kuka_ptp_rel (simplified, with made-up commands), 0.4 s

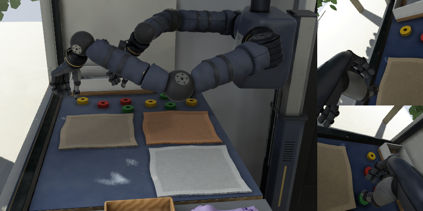R joints 95 -16 -89 62 59 -103 105, 563 145 1073, 1 1 -100, 86 -52 0, 25, tips 15 27 124, 21 67 125, 4 67 125, -13 68 122, -28 69 109. L joints 74 31 -41 57 70 -80 -25, 707 262 1074, -1 -1 -100, -77 63 0, 24, tips 15 -27 124, 21 -66 125, 4 -66 125, -13 -67 122, -27 -69 109. Torso joints 724. Base. Camera 382 1424 1544, 2 -92 -40, -100 -3 1

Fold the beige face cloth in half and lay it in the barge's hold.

R: PTP_REL {A1 0.01, A2 0.17, A3 0.02, A4 0.20, A5 -0.01, A6 -0.02, A7 0.03}
R: GRIP(24.6)
L: PTP_REL {A1 0.05, A2 -0.07, A3 -0.03, A4 -0.02, A5 -0.05, A6 0.01, A7 0.06}
L: GRIP(24.9)
SET_base({forward 0.2, left 0.0, turn_left 5.65})
